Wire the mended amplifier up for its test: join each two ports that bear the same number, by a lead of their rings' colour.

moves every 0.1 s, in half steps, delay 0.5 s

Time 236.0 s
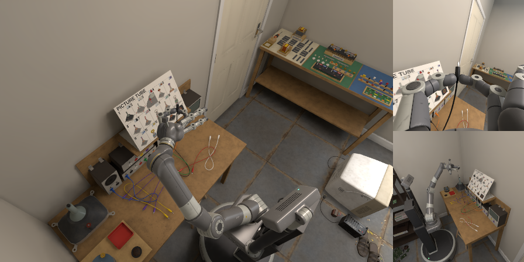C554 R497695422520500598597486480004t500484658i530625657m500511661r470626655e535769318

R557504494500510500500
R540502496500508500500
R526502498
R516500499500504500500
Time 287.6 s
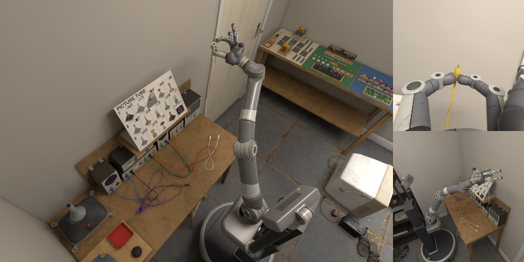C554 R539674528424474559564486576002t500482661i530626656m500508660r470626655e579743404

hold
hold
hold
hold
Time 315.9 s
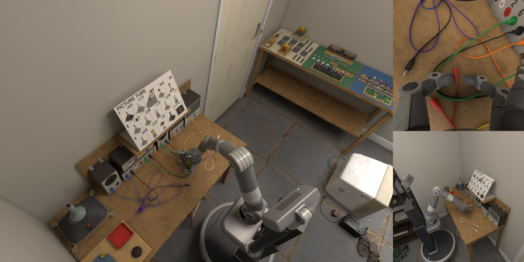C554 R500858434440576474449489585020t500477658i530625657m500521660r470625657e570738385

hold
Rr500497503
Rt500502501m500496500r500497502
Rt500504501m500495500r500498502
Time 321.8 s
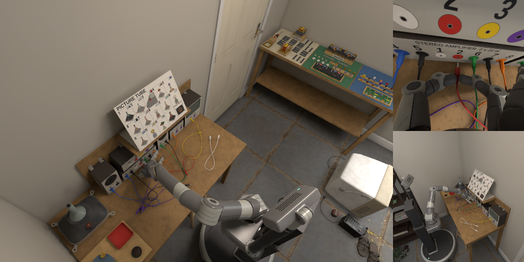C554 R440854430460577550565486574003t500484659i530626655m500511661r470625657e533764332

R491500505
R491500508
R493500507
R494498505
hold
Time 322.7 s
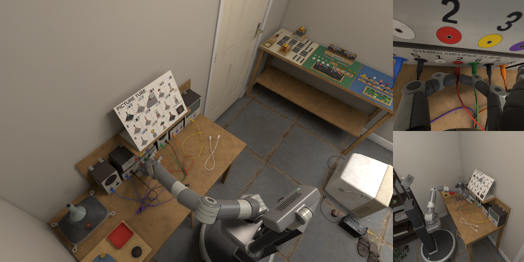C554 R437854433461577550565486574003t500484659i530626655m500511661r470625657e531766334

R493498510
hold
hold
R494498508
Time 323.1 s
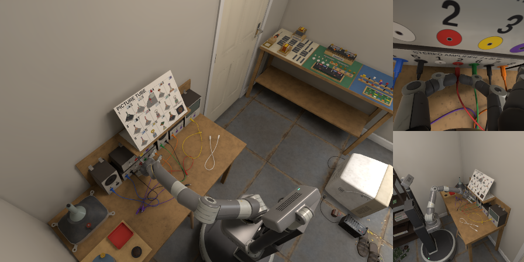C554 R437854433461577550565486574003t500484659i530626655m500511661r470625657e530766334

R494500511
R494500511
hold
R494498511
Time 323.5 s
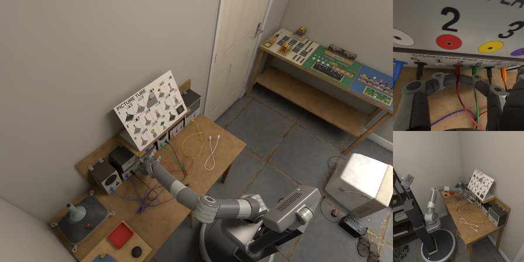C554 R436854434461578549565486574003t500484659i530626655m500511661r470625657e530767335

hold
hold
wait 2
R492498512
hold
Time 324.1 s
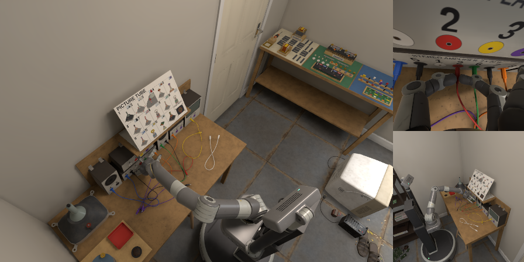C554 R436854434461578549565486574003t500484659i530626655m500511661r470625657e530767335

hold
R494500508t500504497i500499501m500482487r500500499
R497500506t500492499m500512498
R499500501t500491499m500514498r500502498
R501500499t500491500i500499501m500517500r500503497
Rt500497500m500506501r500504496
R501498499m500499501r500505495
R502492493t500502500r500506493
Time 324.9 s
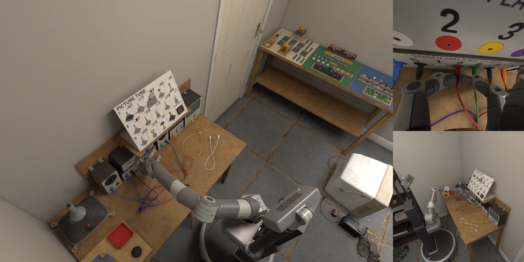C554 R436854434461578549565486574003t500484659i530626656m500511661r470624657e530767336

R505480487504500502500r500507493
R508468485510502502500r500505495
R509460481513502499500r500503497
R507466480510502499500
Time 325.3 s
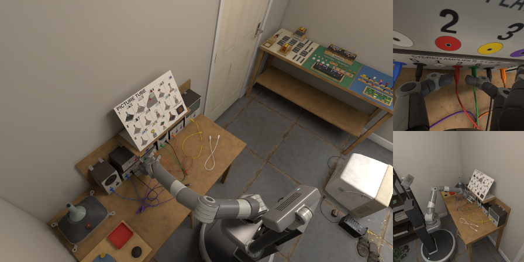C554 R436854434460577550565486574026t500475658i530625657m500524659r470622659e530767335

R505476487507502499500
R503490494
hold
Rr500503497
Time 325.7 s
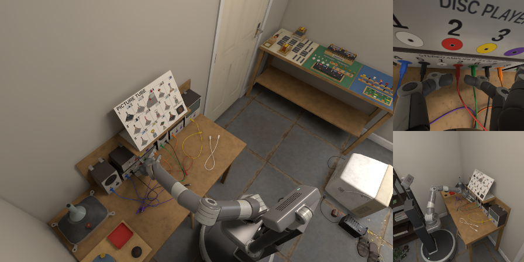C554 R437850432460575553566484573021t500477657i530625657m500521660r470624657e532766331

hold
hold
hold
R501500501
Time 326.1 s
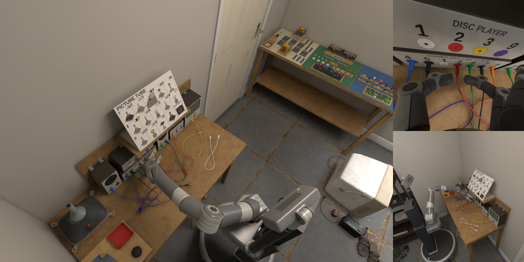C554 R438844429461572557566479572021t500477658i530625657m500521660r470623658e534767324

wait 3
Rt500498503m500502503
Rt500483514m500517513
Rt500460521m500542520
Rt500444516m500556515
Rt500446505m500550504
Rt500467499m500530498
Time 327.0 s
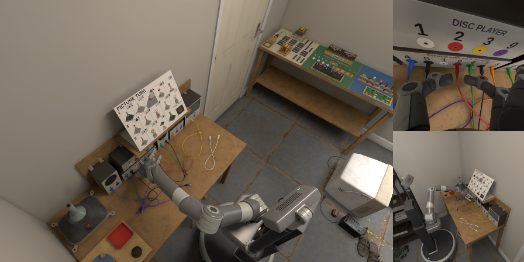C554 R438844429461572557567479572021t500477658i530625657m500521660r470623658e534767324

Rt500482496
Rm500504499
hold
Rt500500497m500498499
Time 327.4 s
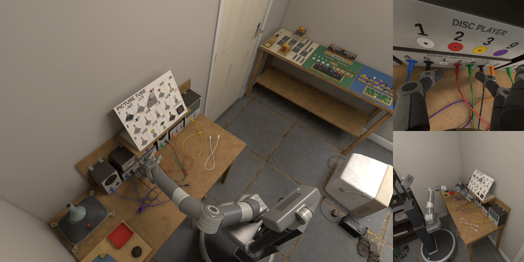C554 R438844429461572557567479572094t500443678i530625657m500560680r470623658e534767324

Rt500512503m500481505
Rt500533509m500477506
Rt500537509m500476505
Rt500531506m500476503
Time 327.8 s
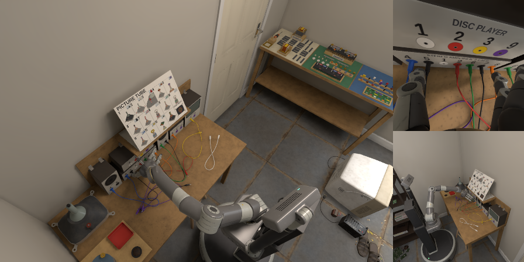C554 R438844429461572557567479572152t500409677i530625657m500590678r470623658e534767324

Rt500527503m500476502
Rt500516500m500476500
R500500500t500510499m500479499
Rt500508497m500485498
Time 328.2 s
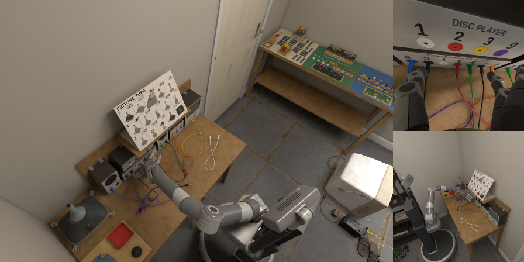C554 R438844429461572557567479572133t500419679i530625657m500576682r470623658e534767324

Rt500510496m500489497
Rt500512495m500492497
Rt500513494m500493496
Rt500511494m500493496
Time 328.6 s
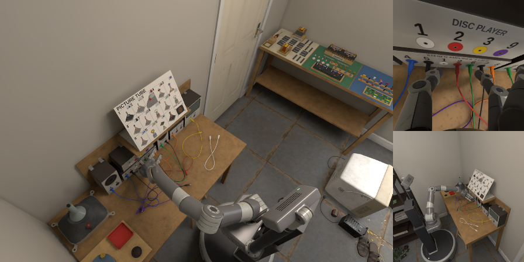C554 R438844429461572557567479572071t500452686i530625657m500546685r470623658e534767324

R499502501t500509496m500493497
R498506504m500496499
R497514508
R492522512
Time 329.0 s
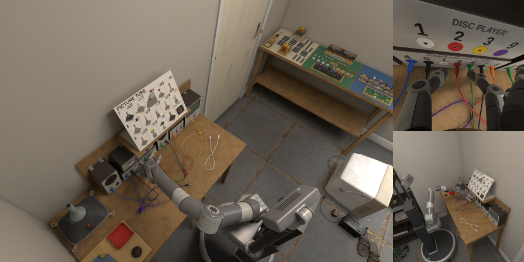C554 R438844429461572557567479572042t500464682i530625657m500530682r470623658e534767324

R492526512
R495530513
R498526510
R500516506
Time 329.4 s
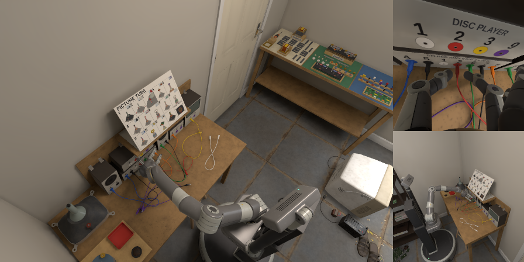C554 R438845430461572557567479572023t500475676i530625657m500522678r470623658e533767325

R501508501
hold
hold
hold
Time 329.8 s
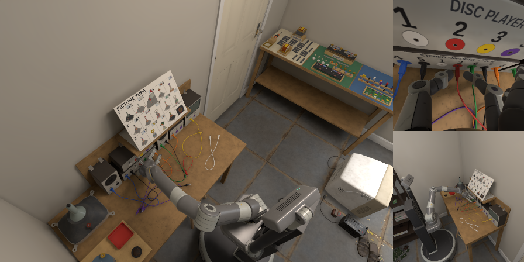C554 R436851432461572557567479572021t500476676i530625657m500521678r470623658e530770327

Rt500505500m500495500r500502498
Rt500506500
Rt500506500m500494500
Rt500506500m500494500r500502498
